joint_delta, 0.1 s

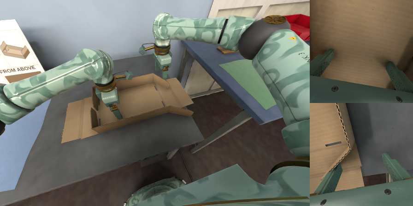R joints 115 28 -101 74 128 -100 -17, 649 -181 42, 0 1 -100, 100 4 0, 85. L joints 97 22 -80 99 120 -120 28, 533 62 15, 0 0 -100, -100 -3 0, 110. Torso joints 139. Base. Head -17 54. Camera 233 -22 398, 56 -17 -81, -29 -96 0

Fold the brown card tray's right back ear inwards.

R503482498518503503534503 L490499498495491504494501 B500500500
